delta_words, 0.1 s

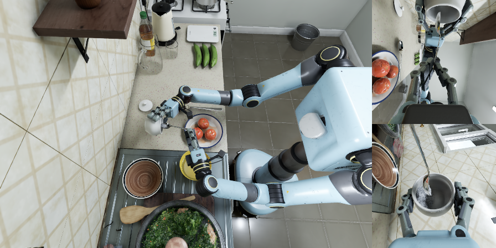R -126 736 389, -56 -14 -81, 0 -98 17, 84. L 22 750 375, -27 0 96, -3 -100 -1, 2. Camera 965, 1 88 48, 100 -1 0

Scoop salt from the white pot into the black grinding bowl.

R up 1 tipaway 0 close 10 L left 8 up 13 away 1 tipnear 1 tipright 9 close 2
